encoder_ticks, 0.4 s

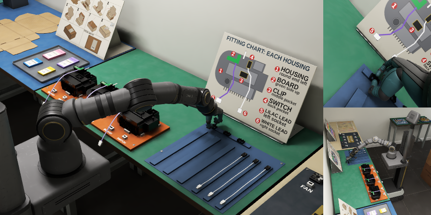R joints 39 71 43 65 -60 24 16, 662 -118 11, 0 0 -100, 100 0 0, 5, tips 14 26 90, 15 50 92, 5 36 57. Torso joints 551. Base. Camera -518 -1065 1079, 58 61 -55, 72 -69 -1
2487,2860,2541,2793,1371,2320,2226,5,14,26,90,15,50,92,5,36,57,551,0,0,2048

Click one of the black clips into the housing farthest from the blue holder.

2541,2792,2589,2874,1344,2348,2259,0,15,33,87,16,43,89,5,36,55,552,0,0,2048
